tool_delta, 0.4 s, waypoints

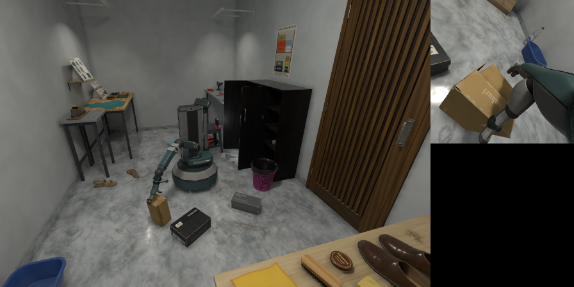R -535 1180 1420, 3 99 10, -42 10 -90, 96, tips 15 -32 110, 21 125 111, 4 127 110. Base. Camera 1460, 0 41 91, 100 0 0

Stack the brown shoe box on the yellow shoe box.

R501500519500500500500t500505503i500494504m500496503 B500500500
